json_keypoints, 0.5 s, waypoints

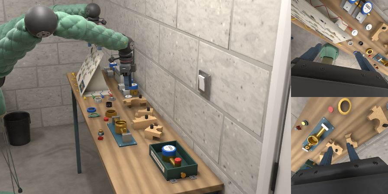R 649 -578 194, 4 -5 -100, 75 66 -1, 44. L 715 -130 310, 0 0 -100, 0 -100 0, 110. Camera -301 -1971 764, 57 75 -35, 80 -60 0
{"right": {"points": [644.6, -572.0, 313.3, 625.0, -599.1, 193.7, 673.1, -557.2, 193.4]}, "left": {"points": [714.8, -130.7, 429.6, 714.6, -195.3, 309.4, 714.5, -65.3, 309.8]}}

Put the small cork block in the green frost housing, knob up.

{"right": {"points": [751.8, -592.8, 209.8, 721.3, -609.4, 90.6, 784.8, -603.8, 90.6]}, "left": {"points": [714.3, -130.2, 430.0, 714.3, -195.0, 309.9, 714.2, -65.0, 310.1]}}
